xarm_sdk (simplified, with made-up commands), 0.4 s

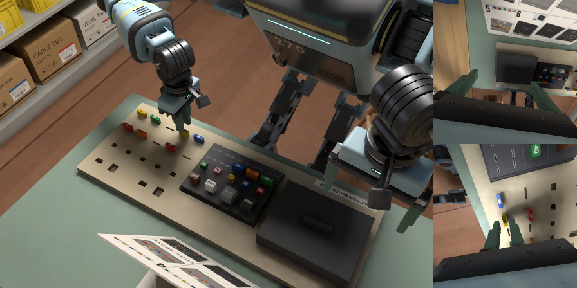R 451 -154 65, 0 0 -100, 99 11 0, 20. L 555 332 285, 0 0 -100, 0 -100 0, 110. Camera 941 368 819, -49 -42 -76, -61 79 -3
right.set_servo_cartesian([450.6, -153.6, 65.1, 179.9, 0.0, 96.5])
right.set_gripper_position(153)
left.set_servo_cartesian([554.6, 332.0, 285.3, 179.7, 0.0, 0.0])
left.set_gripper_position(850)

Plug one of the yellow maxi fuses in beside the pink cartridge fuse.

right.set_servo_cartesian([450.6, -155.7, 56.6, 180.1, 0.1, 96.5])
left.set_servo_cartesian([554.7, 332.1, 285.4, 179.8, 0.0, 0.0])
